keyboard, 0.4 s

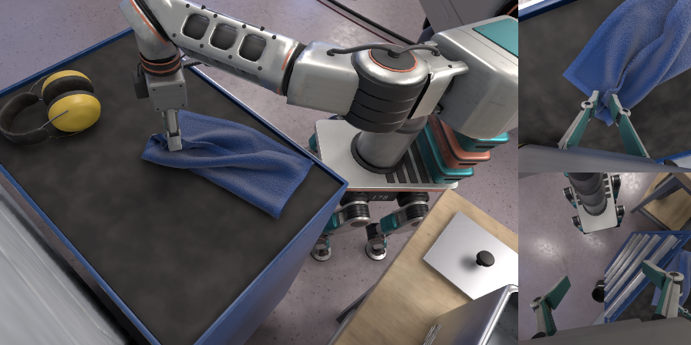R 219 413 776, 0 100 0, 5 0 -100, 144. L -115 608 477, 2 100 -5, 30 -6 -95, 26. Camera 1596, 8 83 55, 100 -10 0

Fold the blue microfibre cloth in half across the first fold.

L> w3 z11
